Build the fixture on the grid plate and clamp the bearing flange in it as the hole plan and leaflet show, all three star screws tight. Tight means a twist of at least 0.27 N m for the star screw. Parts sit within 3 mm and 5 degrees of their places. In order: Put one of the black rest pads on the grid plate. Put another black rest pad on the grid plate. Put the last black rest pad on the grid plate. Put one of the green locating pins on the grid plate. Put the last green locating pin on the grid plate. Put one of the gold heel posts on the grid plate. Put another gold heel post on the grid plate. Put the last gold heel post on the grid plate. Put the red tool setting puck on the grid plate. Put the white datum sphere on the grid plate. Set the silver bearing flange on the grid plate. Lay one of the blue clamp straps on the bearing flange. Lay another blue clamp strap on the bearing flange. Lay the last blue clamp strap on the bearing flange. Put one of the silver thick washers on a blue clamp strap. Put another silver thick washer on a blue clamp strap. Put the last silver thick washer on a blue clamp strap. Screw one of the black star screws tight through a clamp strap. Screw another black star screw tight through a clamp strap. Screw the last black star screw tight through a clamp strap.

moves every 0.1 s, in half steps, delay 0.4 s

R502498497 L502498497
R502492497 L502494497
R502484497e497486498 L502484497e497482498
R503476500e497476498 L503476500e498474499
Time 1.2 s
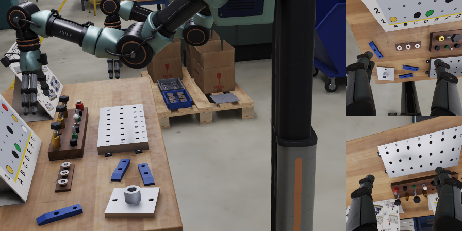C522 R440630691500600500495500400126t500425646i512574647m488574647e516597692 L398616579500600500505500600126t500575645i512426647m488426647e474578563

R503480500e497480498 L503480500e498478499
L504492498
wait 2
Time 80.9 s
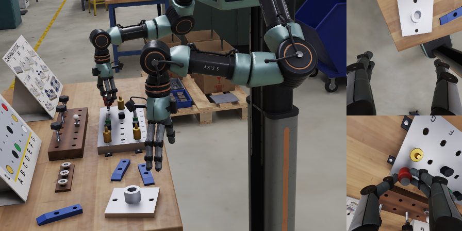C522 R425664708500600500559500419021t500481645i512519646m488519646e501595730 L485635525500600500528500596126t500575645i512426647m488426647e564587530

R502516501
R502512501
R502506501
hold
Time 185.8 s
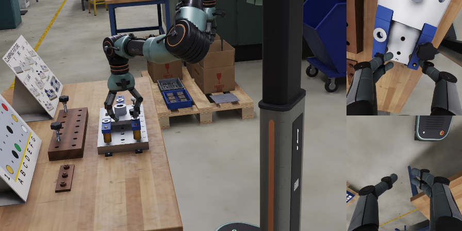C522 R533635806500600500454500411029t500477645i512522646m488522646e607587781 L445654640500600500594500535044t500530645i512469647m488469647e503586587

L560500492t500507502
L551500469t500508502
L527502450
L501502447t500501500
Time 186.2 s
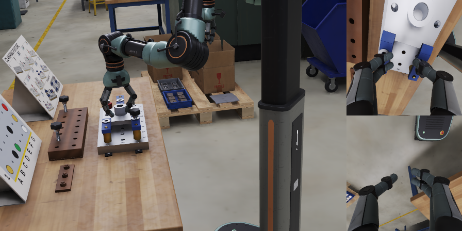C522 R532635807500600499454500411029t500477645i512522646m488522646e607587782 L447654651499600501593500536041t500527644i512469647m488469647e509594597

L475502454
L458502472t500496499
L448500497t500494499
L448498523t500492499
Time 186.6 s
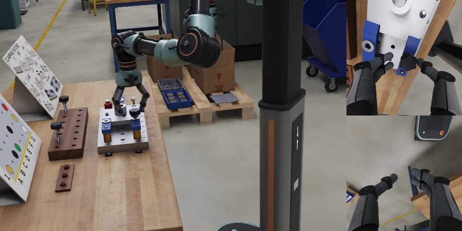C522 R533635807500600500454499411029t500477645i512522646m488522646e608587782 L455654645499600500593501537051t500538647i512469647m488469647e510587587

L468498553t500492499
L496498569t500498500
L529500557
L550500530t500506501
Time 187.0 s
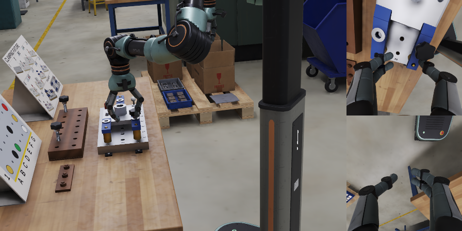C522 R533635806500600500454500411029t500477645i512522646m488522646e607587781 L447655639500600499594500535050t500536646i512469647m488469647e503586587

L560500499t500508501
L554500474t500509502
L535502453t500508501
L507502447
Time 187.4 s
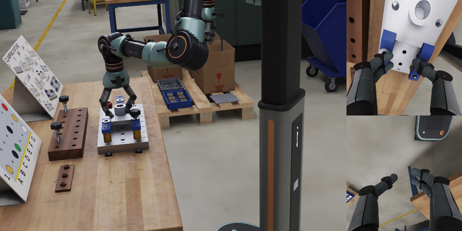C522 R532635807500600499454500411029t500477645i512522646m488522646e607587782 L446655651499600501593500536039t500526644i512469647m488469647e508594598

L480502451
L462500467t500497500
L451500491t500494500
L448500517t500492500
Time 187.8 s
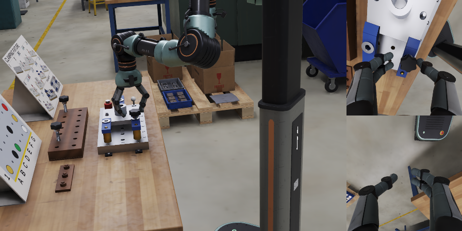C522 R533635807500600500454499411029t500477645i512522646m488522646e608587782 L455655646499600500593501537051t500537646i512469647m488469647e511588588

L461498546t500491499
L485496570t500495499
L521498560t500501500
L546500539t500505501
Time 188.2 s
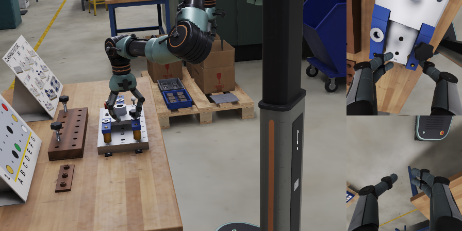C522 R533635806500600500454500411029t500477645i512522646m488522646e607587781 L447655639500600499594500535049t500535646i512469647m488469647e504585586

L558500511t500507502
L556500488t500508502
L542500477t500508502
L524502476t500505501
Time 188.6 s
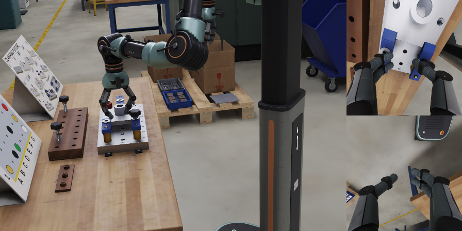C522 R532635807500600499454500411029t500477645i512522646m488522646e607587781 L445655650499600500593500536039t500526644i512469647m488469647e508594598

L510500488t500502500
L502500497t500499499
Lt500497499
hold
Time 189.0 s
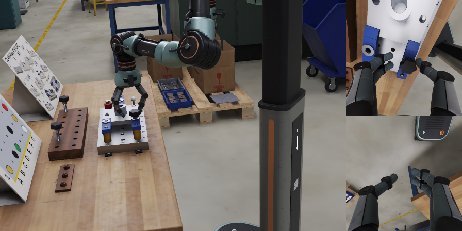C522 R533635806500600500454500411029t500477645i512522646m488522646e608587782 L455655648499600500593501536049t500535646i512469647m488469647e514592594

L506498499t500496500i500504500m500504500
L512502502t500499500i500512500m500512500
L516504503i500512500m500512500
L513504503t500499500i500504500m500504500
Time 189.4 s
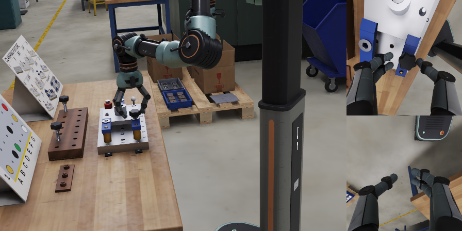C522 R533635807500600500454500411029t500477645i512522646m488522646e607587781 L455655648499600500593500536048t500534646i512469647m488469647e514592593

L507500501500504500500t500490499i500502499m500502499
L504500501500510500500t500481495i500508496m500509496
L504500501500522500500t500475491i500516494m500516494
L506498499500558500500t500480492i500516494m500517494
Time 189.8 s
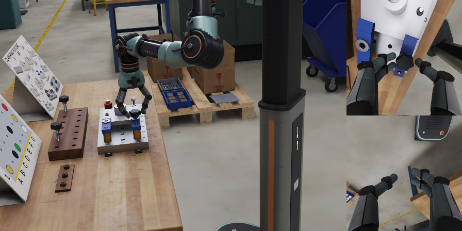C522 R533635807500600500454500411029t500477645i512522646m488522646e607587782 L457656648499600500593501536038t500532646i512478647m488477647e516592594

L504498498500596500500t500479492i500519494m500519494
L503498500501614498500
L503496500501614498500
L503498500500580500500
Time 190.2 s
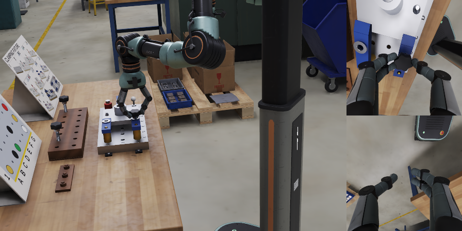C522 R533635807500600500454500411029t500477645i512522646m488522646e607587781 L458656648499600500599501516028t500522644i512477646m488478646e516592594

L504498501500536500500
hold
hold
L503498500501548498500
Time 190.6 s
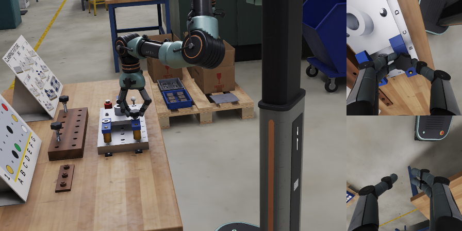C522 R533635807500600500454500411029t500477645i512522646m488522646e607587782 L457657648500600501585501447027t500522644i512478646m488478646e516592594

L503498500501594498500
L503498500500616500500
L503498500500616500500
L503498500500582500500
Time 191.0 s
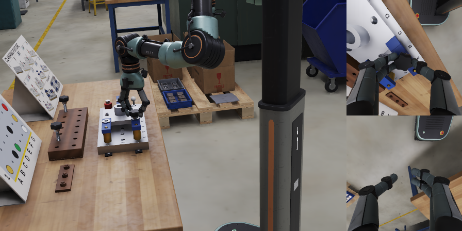C522 R533635807500600500454500411029t500477645i512522646m488522646e607587782 L457656648500600501575501434027t500522644i512478646m488478646e515592593

hold
L504498498500510500500
hold
hold
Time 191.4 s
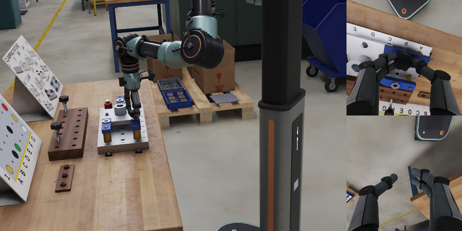C522 R533635807500600500454500411029t500477645i512522646m488522646e607587782 L457657648500600501516501401027t500522644i512478646m488479646e515592593

L504498498500526500500
L504498498500552500500
L504498498498566499500
L505498497498564499500
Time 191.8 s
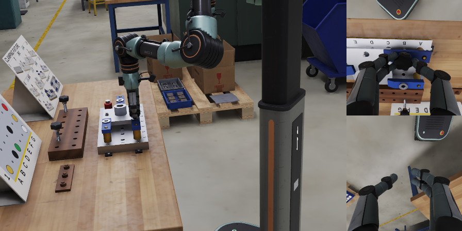C522 R533635807500600500454500411029t500477645i512522646m488522646e607587782 L457657648500600501508501400027t500522644i512478646m488479646e515592593

L505498497498542499500i500520493m500515495
L507498495500518500500
hold
hold
